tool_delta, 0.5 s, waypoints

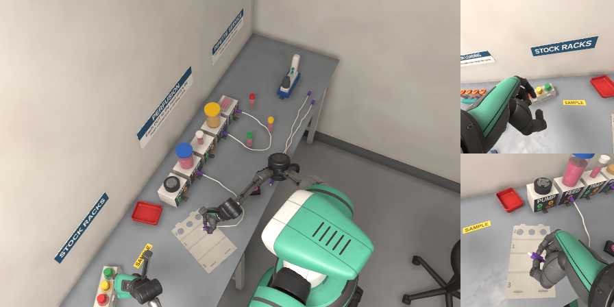R -137 1477 609, -29 84 -45, -35 35 87, 2, tips 18 34 106, 18 58 108, 7 45 63, -10 42 56, -22 42 51. L -370 1331 379, 2 93 37, 100 0 -5, 16, tips 17 -25 106, 17 -69 107, 6 -44 74, -10 -41 66, -21 -39 60. Base. Camera 1594, -2 83 55, 100 3 0

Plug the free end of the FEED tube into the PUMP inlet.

R501617489488509564498t500510494i502490494m500499501r499500501l500500500 L500500500500500500500t500500500i500500500m500500500r500500500l500500500 B500500500
